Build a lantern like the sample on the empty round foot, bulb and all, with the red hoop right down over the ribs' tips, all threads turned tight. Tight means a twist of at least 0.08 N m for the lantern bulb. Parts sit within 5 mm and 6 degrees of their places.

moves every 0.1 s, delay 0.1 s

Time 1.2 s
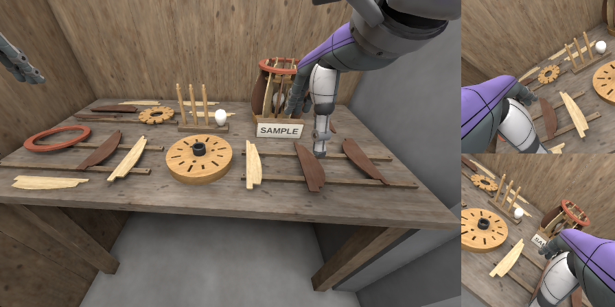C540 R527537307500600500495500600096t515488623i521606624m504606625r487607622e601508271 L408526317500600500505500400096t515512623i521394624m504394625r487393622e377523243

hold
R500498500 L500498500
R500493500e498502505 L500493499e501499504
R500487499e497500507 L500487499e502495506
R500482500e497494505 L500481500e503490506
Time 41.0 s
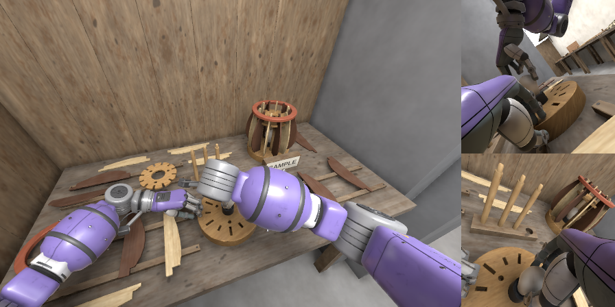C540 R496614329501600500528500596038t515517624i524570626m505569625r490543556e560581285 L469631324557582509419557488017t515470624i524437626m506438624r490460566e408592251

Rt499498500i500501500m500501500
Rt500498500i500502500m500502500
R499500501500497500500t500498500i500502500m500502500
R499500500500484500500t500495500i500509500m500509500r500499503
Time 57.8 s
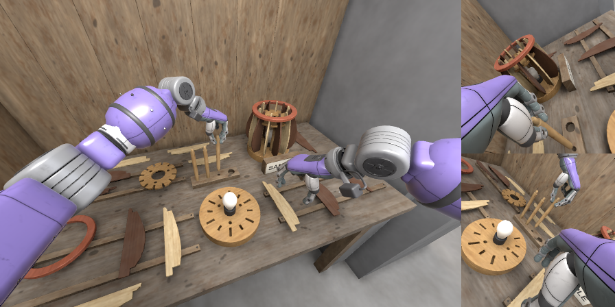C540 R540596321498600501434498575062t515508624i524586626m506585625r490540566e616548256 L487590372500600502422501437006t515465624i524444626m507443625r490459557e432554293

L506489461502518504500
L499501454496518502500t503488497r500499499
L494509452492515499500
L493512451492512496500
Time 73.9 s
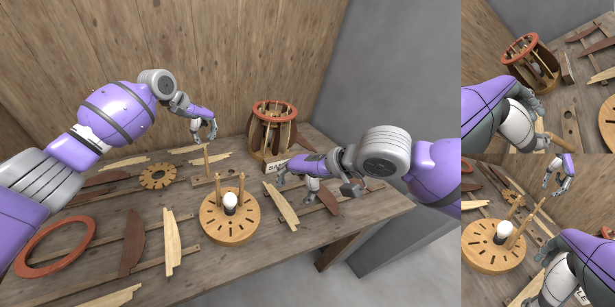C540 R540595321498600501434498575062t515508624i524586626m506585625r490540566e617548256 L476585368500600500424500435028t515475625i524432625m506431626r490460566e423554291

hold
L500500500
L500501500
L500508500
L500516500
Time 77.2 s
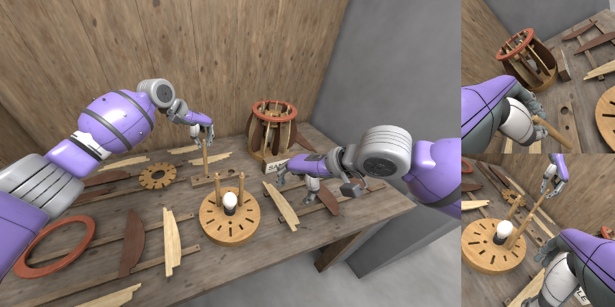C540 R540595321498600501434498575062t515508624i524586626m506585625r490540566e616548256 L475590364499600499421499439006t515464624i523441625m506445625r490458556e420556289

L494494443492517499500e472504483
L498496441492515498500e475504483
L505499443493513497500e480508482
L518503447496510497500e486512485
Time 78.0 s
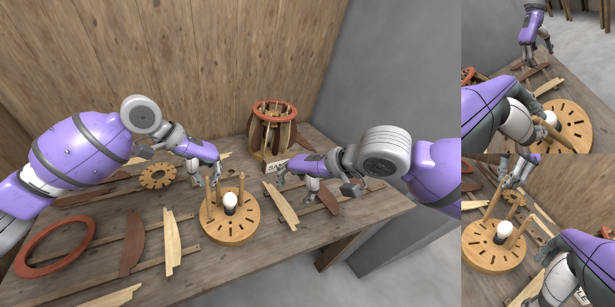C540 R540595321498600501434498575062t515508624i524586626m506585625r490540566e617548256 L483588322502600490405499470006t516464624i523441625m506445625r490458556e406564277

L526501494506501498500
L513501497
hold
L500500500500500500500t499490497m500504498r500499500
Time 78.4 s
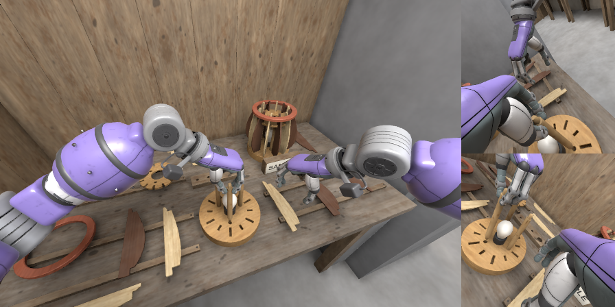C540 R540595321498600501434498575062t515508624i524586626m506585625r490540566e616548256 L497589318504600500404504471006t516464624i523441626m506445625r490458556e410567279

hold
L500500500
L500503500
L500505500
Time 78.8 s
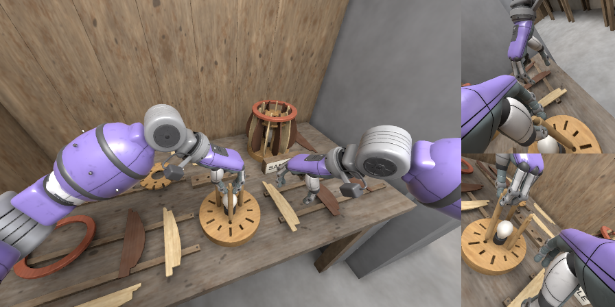C540 R540595321498600501434498575062t515508624i524586626m506585625r490540566e616548256 L497589318504600500404504471006t515464624i523441625m506445625r490457556e411567279

L500506500
L500506500
hold
hold
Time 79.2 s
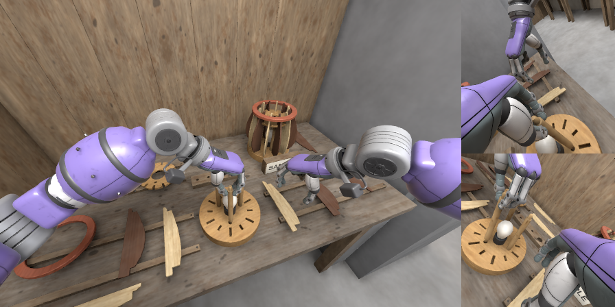C540 R540595321498600501434498575062t515508624i524586626m506585625r490540566e616548256 L497592318504600500404504471006t515464624i523441625m506445625r490457556e411568278

hold
L499500500
L498501501
L499503500
L499504500
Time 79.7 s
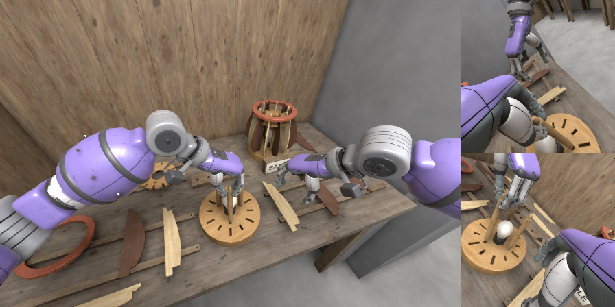C540 R540595321498600501434498575062t515508624i524586626m506585625r490540566e616548256 L497592318504600500404504471006t515464624i523441625m506445625r490457556e410568278

L500504500
L500505500
hold
hold
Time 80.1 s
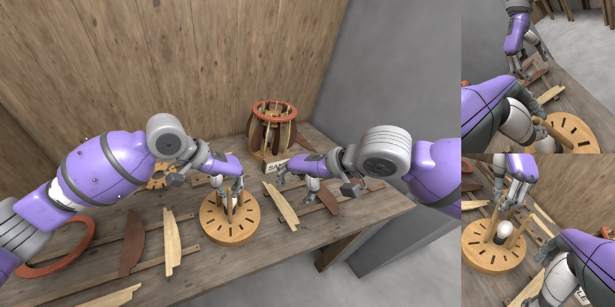C540 R540595321498600501434498575062t515508624i524586626m506585625r490540566e616548256 L497594318504600500404504471006t515464624i523441625m506445625r490457556e410569277

hold
L500504500t501484494i499509496m499506497
L500508500t501485495i499508497
L500506500t500495498i499503499m500502499
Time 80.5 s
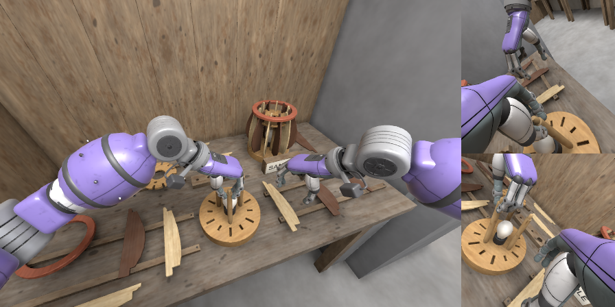C540 R540595321498600501434498575062t515508624i524586626m506585625r490540566e616548256 L497595318504600500404504471006t515464624i524441625m506445625r490457556e410569277

Lt500501500i499499500m501499500
Lt500502500i499498500m501498500
Lt500502500i500498500m500497500
Lt500503500i500498500m500497500
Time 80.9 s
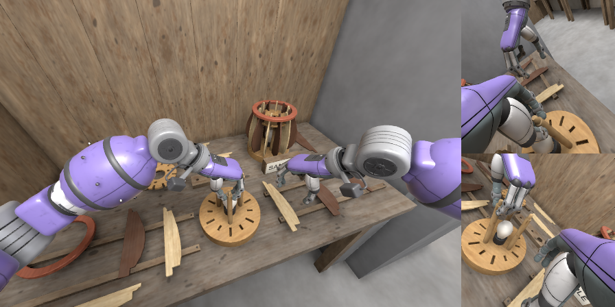C540 R540595321498600501434498575062t515508624i524586626m506585625r490540566e616548256 L497596318504600500404504471010t515466624i523439625m506443625r490457556e410570277

Lt500506500i500495500m500493500r500501501
Lt500508500i500492500m500490500r500501505
Li500495500r500503507
Lr500502507
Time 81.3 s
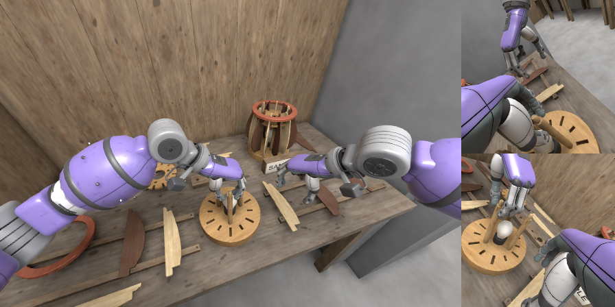C540 R540595321498600501434498575062t515508624i524586626m506585625r490540566e616548256 L497596318504600500404504471024t515472624i523433625m506435625r490458559e410570277

Lr500501505
hold
hold
Lr500500501
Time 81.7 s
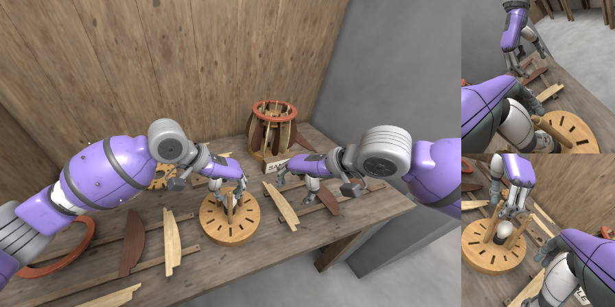C540 R540595321498600501434498575062t515508624i524586626m506585625r490540566e616548256 L497596318504600500404504471027t514474624i523432625m506432625r490460565e410570277

hold
hold
hold
L500498500
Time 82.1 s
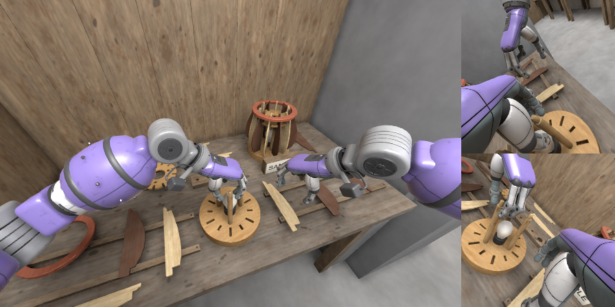C540 R540595321498600501434498575062t515508624i524586626m506585625r490540566e616548256 L497596318504600500404504471028t514474624i523432625m506432625r490460566e410570277

L500494500
L500485500
L499477500500499501500
L493472503500493501500
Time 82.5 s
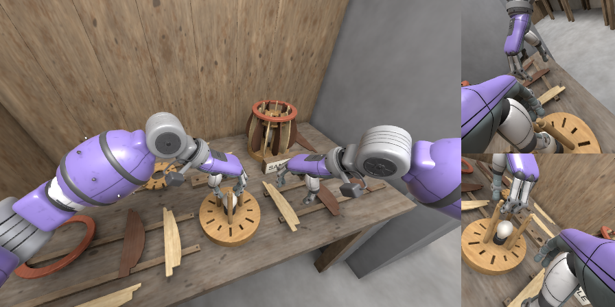C540 R540595321498600501434498575062t515508624i524586626m506585625r490540566e617548256 L497592318504600500404504471028t514474624i523432625m506432625r490460566e410569278

L485472507499486501500t501503500i500497500m500497500
L474480512498478502500t501509500i500491500m500491500
L466489516498471502500t500514500i500486500m500486500
L463498520499469503500t500517500i500484500m500483500
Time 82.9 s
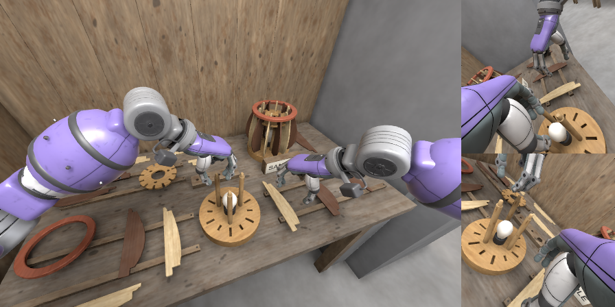C540 R540595321498600501434498575062t515508624i524586626m506585625r490540566e616548256 L488582322502600499415501447039t515480624i523426625m506426625r490460566e407563278

L462505523499468504500i500488500
L461511525499468504500
L460516526500468504500
L459520527501468505500
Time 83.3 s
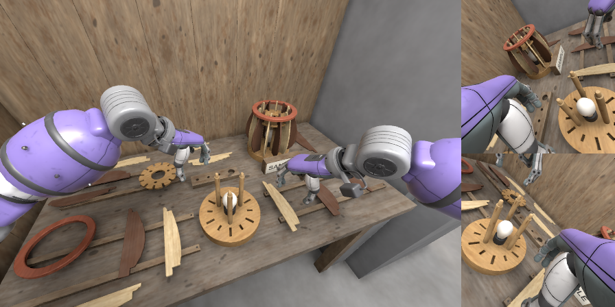C540 R540595321498600501434498575062t515508624i524586626m506585625r490540566e616548256 L471585332497600498450497414067t515494624i523412626m506412625r490460566e401561274

L460523528501468505500
L462526529501468504500e502505499
L464528529502469503500
L465530528503468502500
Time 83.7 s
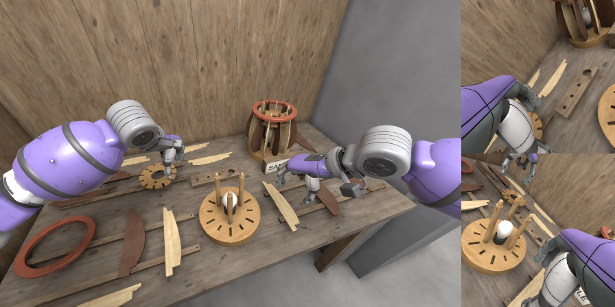C540 R540595321498600502434498575062t515508624i524586626m506585625r490540566e616548256 L453595344493600496496496400068t515494624i523412625m506412625r490460566e400563273

L468532526503469501500
L471532526503468500500
L474532524503468499500
L479530522503471498500
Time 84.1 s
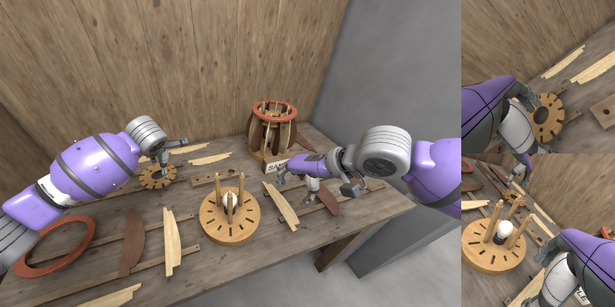C540 R540595321498600501434498575062t515508624i524586626m506585625r490540566e617548256 L439608356495600497544500410068t515494624i523412625m506412625r490460566e406568275

L483526518503474498500e521506510
L488521513503480498500
L493514509502487498500
L497508505501493499500
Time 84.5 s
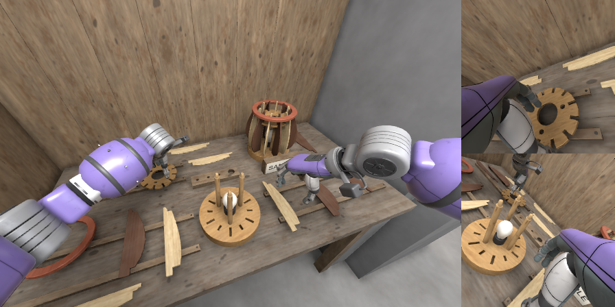C540 R540595321498600502434498575062t515508624i524586626m506585625r490540566e616548256 L433618363498600499570501429068t515494624i523412625m506412625r490460566e414572278

hold
hold
hold
L500509500500500500500
L500518500
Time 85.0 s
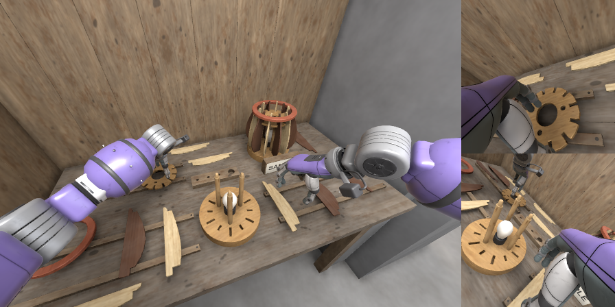C540 R540595321498600501434498575062t515508624i524586626m506585625r490540566e616548256 L432619364499600500575501433068t515494624i523412625m506412625r490460566e417572279

L500520500
L500518500
L501517500
L500517500t500496500i500502500m500503500
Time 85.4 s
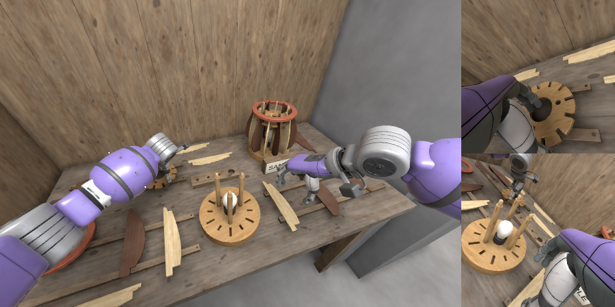C540 R540595321498600501434498575062t515508624i524586626m506585625r490540566e616548256 L432627364500600500575500433068t515494624i523412625m506412625r490460566e418575279

L500515500t500493500i500504500m500505500
L500512500i500504500m500505500
L500508500t500495500i500505500m500505500
Lt500496500i500505500m500505500
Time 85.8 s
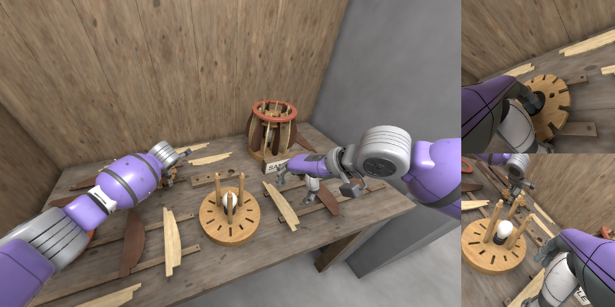C540 R540595321498600501434498575062t515508624i524586626m506585625r490540566e616548256 L432633364500600500575500433060t515490624i523414625m506415625r490460566e420577278

Lt500496500i500505500m500505500
Lt500496500i500505500m500505500
Lt500496500i500505500m500505500
Li500505500m500501500
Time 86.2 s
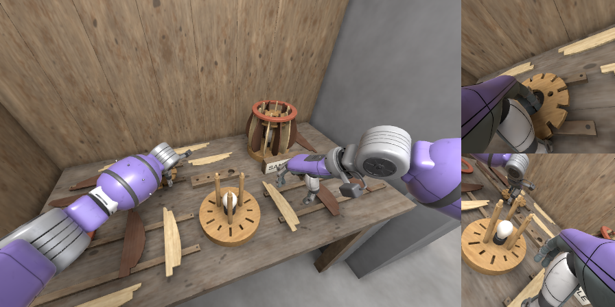C540 R540595321498600501434498575062t515508624i524586626m506585625r490540566e616548256 L432635364499600500575501433048t515484624i523421625m506422625r490460566e421577278

Lt499500500i500501500
L500499499t500492499i500503499m500504499r500500499
L500495500t501483497i500507499m500508498r500500497
L500492500t502478495i499510498m500511497
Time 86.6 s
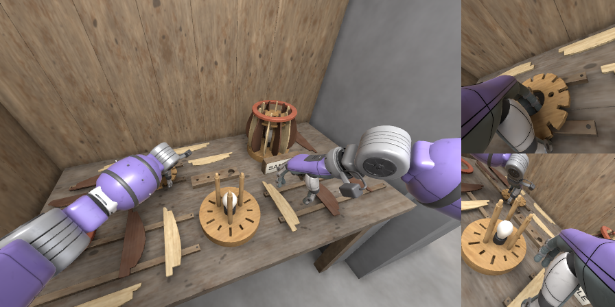C540 R540595321498600501434498575062t515508624i524586626m506585625r490540566e616548256 L432634364499600500575500434046t515484624i523423625m506423625r490460565e421577278

L500493500t502479496r500500497
L500497500t502479496i499512498m499512497r500500497
hold
Lr500499497
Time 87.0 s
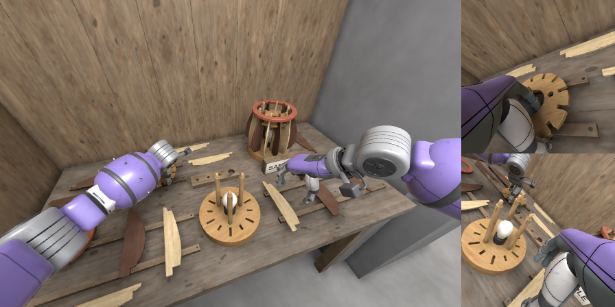C540 R540595321498600501434498575062t515508624i524586626m506585625r490540566e616548256 L432632364499600500575500433043t515482624i523424625m507424625r490459561e420577278

L500498500r500499497
L501489499500501500500
L503478498501504500500r500499497e488492499
L508471494501512499500e479490495
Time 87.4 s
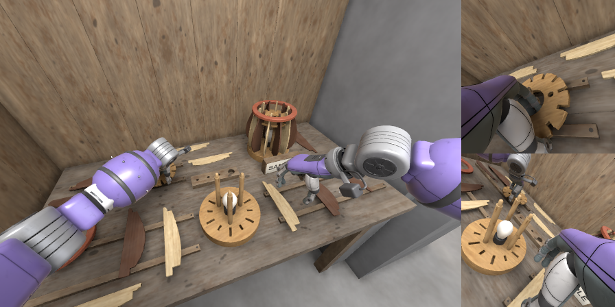C540 R540595321498600501434498575062t515508624i524586626m506585625r490540566e616548256 L433629364500600500574501432043t515482624i523424625m506424625r490458558e419576278

L513466489500521499500
L517465486500525499500
L519464486501526499500
L521464486501527500500
